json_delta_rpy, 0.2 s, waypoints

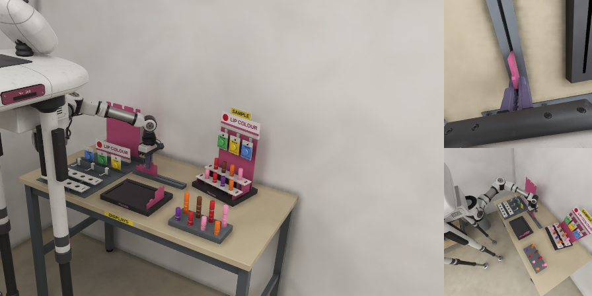R 787 -37 58, 0 0 -100, -100 0 0, 4. Base. Camera -721 -1113 948, 84 38 -39, 44 -89 8

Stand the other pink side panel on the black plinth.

{"arm": {"position": {"x": -2.0, "y": 0.0, "z": 25.0}, "rotation": {"roll": 0.0, "pitch": 0.0, "yaw": 1.5}, "grip": 0.00}, "base": {"forward": 0.1, "left": 0.0, "turn_left": 0.0}}
